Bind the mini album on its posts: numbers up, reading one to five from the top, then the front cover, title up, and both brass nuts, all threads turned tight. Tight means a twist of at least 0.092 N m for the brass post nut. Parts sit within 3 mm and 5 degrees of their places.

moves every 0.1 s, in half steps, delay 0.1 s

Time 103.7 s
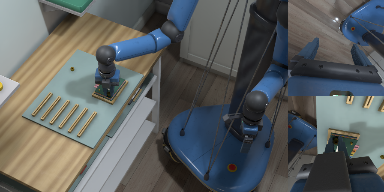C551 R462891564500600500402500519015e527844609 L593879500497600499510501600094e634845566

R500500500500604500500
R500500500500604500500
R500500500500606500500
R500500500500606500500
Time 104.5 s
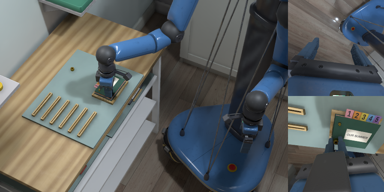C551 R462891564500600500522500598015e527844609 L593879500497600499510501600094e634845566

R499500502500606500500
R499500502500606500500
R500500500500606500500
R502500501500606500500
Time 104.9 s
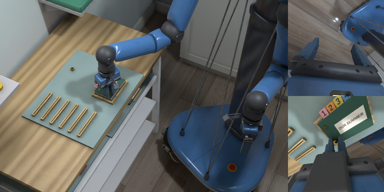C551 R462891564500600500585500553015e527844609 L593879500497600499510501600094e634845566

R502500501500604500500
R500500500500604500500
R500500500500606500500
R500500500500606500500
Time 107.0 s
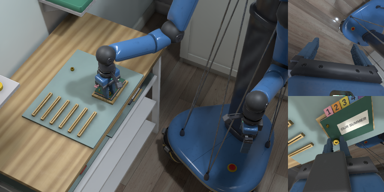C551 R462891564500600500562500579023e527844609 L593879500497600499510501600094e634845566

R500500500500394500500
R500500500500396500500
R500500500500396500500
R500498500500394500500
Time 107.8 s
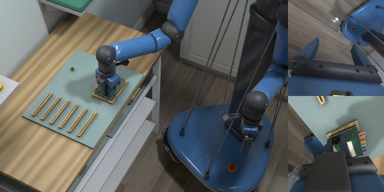C551 R462891564500600500420500560023e527844609 L593879500497600499510501600094e634845566

R500498500500394500500
R500500500500394500500
R500500500500394500500
R500500500500396500500
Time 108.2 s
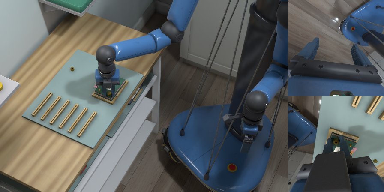C551 R462891564500600500401500484023e527844609 L593879500497600499510501600094e634845566

R500500500500396500500
R500500500500396500500
R500498500500396500500
R500498500500394500500
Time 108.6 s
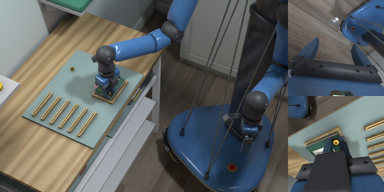C551 R462891564500600500442500419023e527844609 L593879500497600499510501600094e634845566

R500500500500394500500
R502500501500396500500
R502498501500402500500
R500498500500438500500
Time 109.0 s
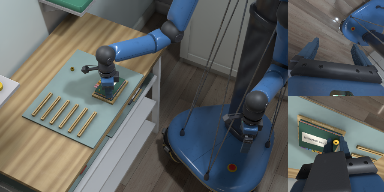C551 R462891564500600500517500401023e527844609 L593879500497600499510501600094e634845566

R500500500
hold
R500500500500500500494
hold
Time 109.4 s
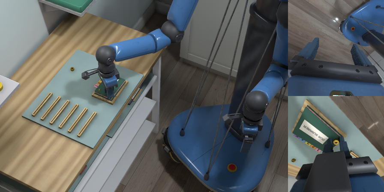C551 R462891564500600500543500410023e527844609 L593879500497600499510501600094e634845566

hold
hold
R500500500500500500494
R500500500500500500494
hold
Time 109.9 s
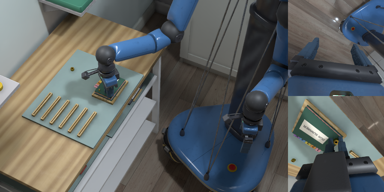C551 R462891564500600500543500410016e527844609 L593879500497600499510501600094e634845566

R500500500500500500494
R500500500500508500500
R500500500500544500500
R500500500500584500500
R500500500500602500500
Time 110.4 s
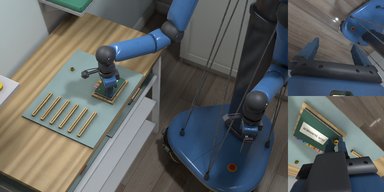C551 R462891564500600500530500405015e527844609 L593879500497600499510501600094e634845566

R500500500500604500500
R500500500500604500500
R500500500500604500500
R500500500500606500500
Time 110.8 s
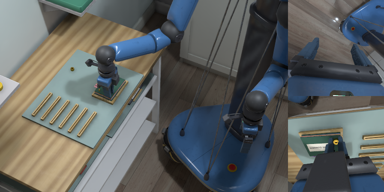C551 R462891564500600500454500411015e527844609 L593879500497600499510501600094e634845566

R500500500500606500500
R500500500500604500500
R500500500500606500500
R500500500500606500500
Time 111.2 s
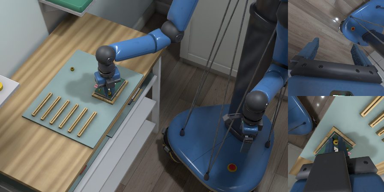C551 R462891564500600500405500470015e527844609 L593879500497600499510501600094e634845566

R500500500500604500500
R500500500500604500500
R500500500500606500500
R500500500500606500500
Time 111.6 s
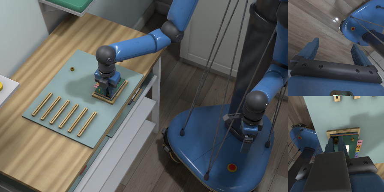C551 R462891564500600500412500547015e527844609 L593879500497600499510501600094e634845566

R500500500500606500500
R500500500500604500500
R500500500500604500500
R500500500500606500500
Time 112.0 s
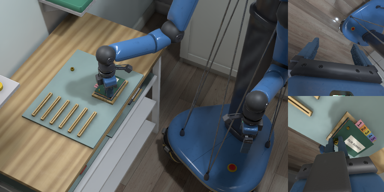C551 R462891564500600500472500596015e527844609 L593879500497600499510501600094e634845566

R502500501500606500500
R502500501500606500500
R500500500500606500500
R500500500500604500500
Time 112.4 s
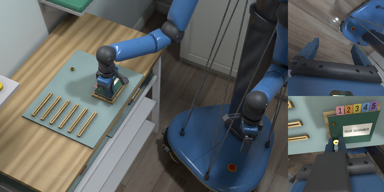C551 R462891564500600500550500587015e527844609 L593879500497600499510501600094e634845566

R499500502500604500500
R499500502500606500500
R500500500500606500500
R500500500500606500500
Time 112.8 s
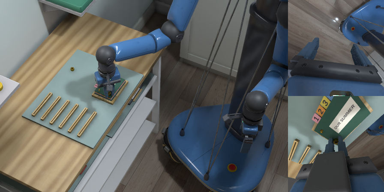C551 R462891564500600500597500526015e527844609 L593879500497600499510501600094e634845566

R500500500500604500500
R502500501500604500500
R502500501500598500510
R500500500500562500507
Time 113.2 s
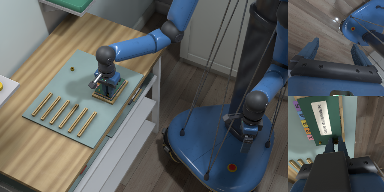C551 R462891564500600500586500449015e527844609 L593879500497600499510501600094e634845566

hold
hold
R500500500500500500500
hold
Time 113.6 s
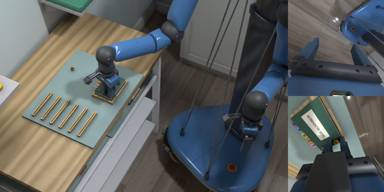C551 R462892564500600500569500428025e527844609 L593879500497600499510501600094e634845566

hold
hold
hold
R500498500500456500500
R500498500500412500500
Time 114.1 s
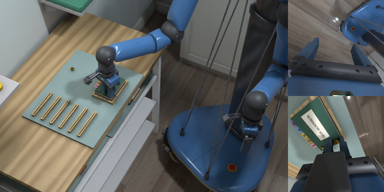C551 R462892564500600500572500431022e527844609 L593879500497600499510501600094e634845566

R500500500500398500500
R500500500500398500500
R502500501500396500500
R502498501500396500500
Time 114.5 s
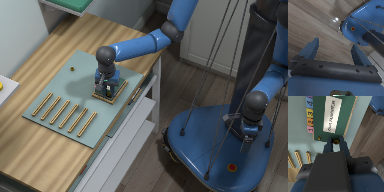C551 R462892564500600500600500500022e527844609 L593879500497600499510501600094e634845566

R500498500500396500500
R500498500500404500500
R500500500500440500500
R500500500500478500500
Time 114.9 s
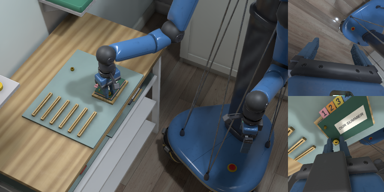C551 R462891564500600500575500566022e527844609 L593879500497600499510501600094e634845566

hold
R500500500500500500494
hold
hold
hold
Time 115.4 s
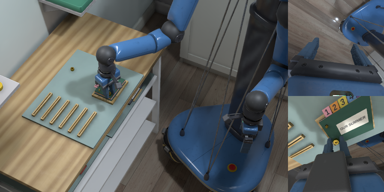C551 R462891564500600500572500569022e527844609 L593879500497600499510501600094e634845566

R500498500500502500494
hold
R500498500500508500500
R500500500500542500500
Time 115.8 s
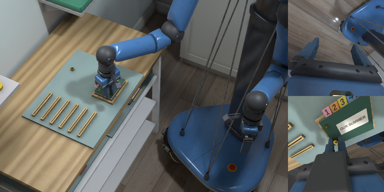C551 R462891564500600500573500568015e527844609 L593879500497600499510501600094e634845566

R502500501500582500495
R502500501500602500504
R502500501498604499500
R502500501498604499500
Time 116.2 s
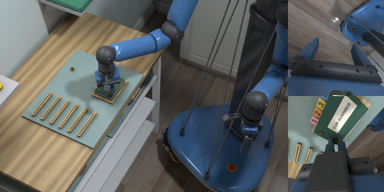C551 R462891564500600500599500515015e527844609 L593879500497600499510501600094e634845566

R502500501500606500500
R502500501501606498500
R502500501501598498500
R500500500500562500500
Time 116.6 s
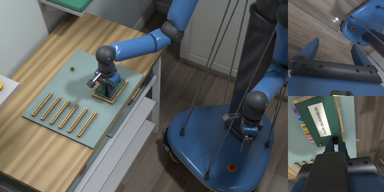C551 R462892564500600500581500441015e527844609 L593879500497600499510501600094e634845566

hold
R500500500500504500500
hold
R501500498500500500513
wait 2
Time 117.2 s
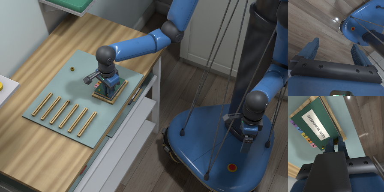C551 R462892564500600500569500428015e527844609 L593879500497600499510501600094e634845566

hold
R500500500
hold
hold
hold
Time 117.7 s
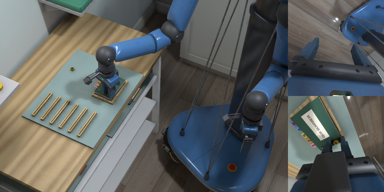C551 R462892564500600500569500428028e527844609 L593879500497600499510501600094e634845566

R500498500500458500500
R500498500500414500500
R500498500500396500500
R500498500500404500500
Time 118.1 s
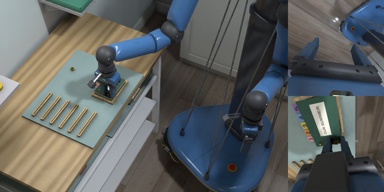C551 R462891564500600500592500462028e527844609 L593879500497600499510501600094e634845566

R500500500500440500500
hold
hold
R502498501500500500492
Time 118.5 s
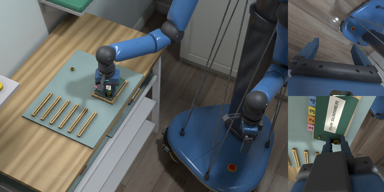C551 R462891564500600500600500497028e527844609 L593879500497600499510501600094e634845566

hold
R500500500
hold
R500500500500500500492
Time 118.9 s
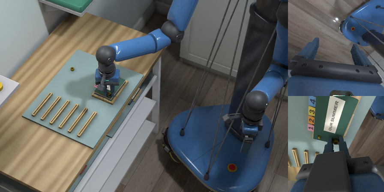C551 R462891564500600500600500498020e527844609 L593879500497600499510501600094e634845566

hold
R500500500500500500493
hold
R500500500500508500500
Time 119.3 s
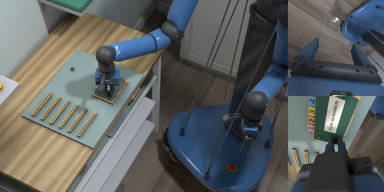C551 R462891564500600500600500498015e527844609 L593879500497600499510501600094e634845566

R500500500500544500500
R500500500500582500500
R502500501500600500500
R502500501500598500500
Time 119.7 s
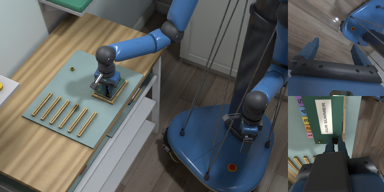C551 R462891564500600500591500458015e527844609 L593879500497600499510501600094e634845566

R502500501500562500500
R502500501500524500500
hold
hold
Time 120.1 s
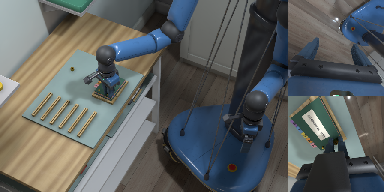C551 R462891564500600500569500428015e527844609 L593879500497600499510501600094e634845566

R501500498500500500513
hold
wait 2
R500500500
hold
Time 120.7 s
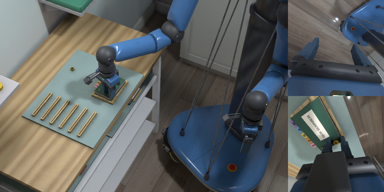C551 R462892564500600500569500428028e527844609 L593879500497600499510501600094e634845566

R500498500
R500486500
R500476500500492500500
R500482500500454500500
R500492500500414500500
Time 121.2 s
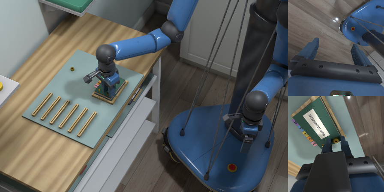C551 R462889564500600500571500429028e527844609 L593879500497600499510501600094e634845566

R500496500500394500500
R500496500500390500500
R500498500500390500500
R502498501500390500500
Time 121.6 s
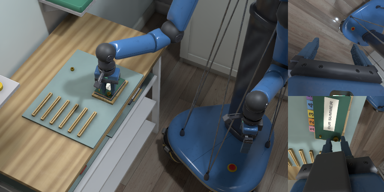C551 R462888564500600500600500495028e527844609 L593879500497600499510501600094e634845566

R502496501500390500500
R500496500500390500500
R500496500500390500500
R500498500500388500500
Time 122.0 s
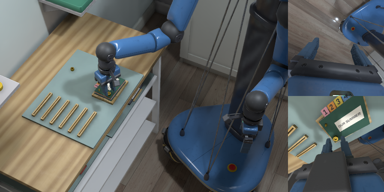C551 R462887564500600500571501570028e527844609 L593879500497600499510501600094e634845566

R500498500502388501500
R500496500502390501500
R500496500500390500500
R500496500500390500500
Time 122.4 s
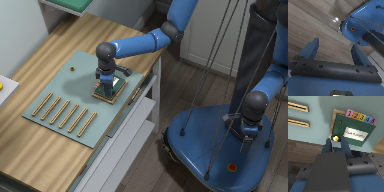C551 R462887564500600500495500600028e527844609 L593879500497600499510501600094e634845566

R500496500500390500500
R500496500500390500500
R500498500500390500500
R500498500502390501500
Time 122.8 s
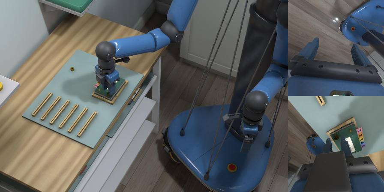C551 R462886564500600500423500564028e527844609 L593879500497600499510501600094e634845566

R500496500502390501500
R495496504500394500500
R478500522500418500500
R457502540500448500500
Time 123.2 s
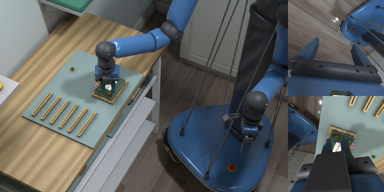C551 R462885565500600500401500487028e526843609 L593879500497600499510501600094e634845566

R439504554500460500500
R431506564500462500500
R427510568500462500500
R424510569499462502500
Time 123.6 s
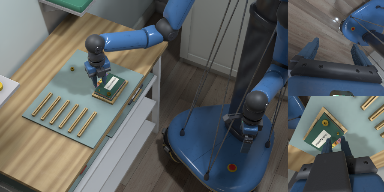C551 R452886574500600500410500456028e520842611 L593879500497600499510501600094e634845566

R423512570501464503500
R423514573502466501500
R427516571502468501500
R430516565502470501500
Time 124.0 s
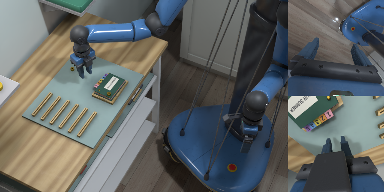C551 R433889591500600500428500431028e509837614 L593879500497600499510501600094e634845566

R437514558500472500500
R448512548500478500500
R472506527501488503500
R492500509501496503500
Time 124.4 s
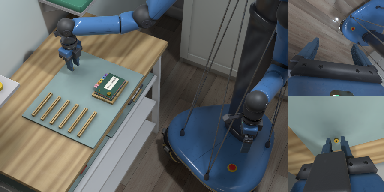C551 R420892603501600500442500419028e497830617 L593879500497600499510501600094e634845566

hold
hold
R501500498
hold
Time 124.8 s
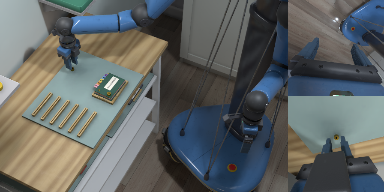C551 R418893605500600500445500417028e497830618 L593879500497600499510501600094e634845566

R499502497
R499500497
hold
hold
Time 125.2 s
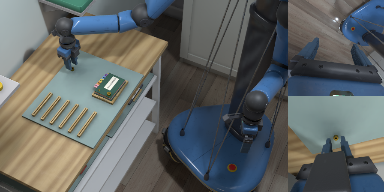C551 R418893605500600500445500417028e497830618 L593879500497600499510501600094e634845566

hold
R500508500
R500518500
R500524500
